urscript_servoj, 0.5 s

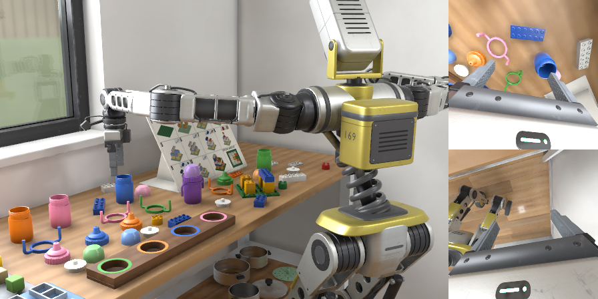R joints 93 79 -82 133 -82 98 24, 308 -289 169, 0 0 -100, 51 -86 0, 107. L joints 115 78 -119 68 -83 88 -123, 403 586 136, 0 0 -100, 93 -37 0, 110. Torso joints 375. Base. Camera -1103 899 545, 89 -39 -23, -41 -91 0
servoj([1.6309, 1.3761, -1.4351, 2.3168, -1.4249, 1.7055, 0.4111]) # right
rq_move(7) # right
servoj([2.0051, 1.3615, -2.0755, 1.1851, -1.4566, 1.5366, -2.1463]) # left
rq_move(0) # left
set_torso([0.375])
set_base([0.000, 0.000, 0.0000])

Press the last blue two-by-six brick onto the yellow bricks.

servoj([1.6296, 1.3777, -1.4360, 2.3183, -1.4262, 1.7042, 0.4108]) # right
servoj([1.6643, 1.1607, -2.0505, 0.6922, -1.2394, 1.3518, -2.3278]) # left
set_base([0.000, 0.000, -0.0001])
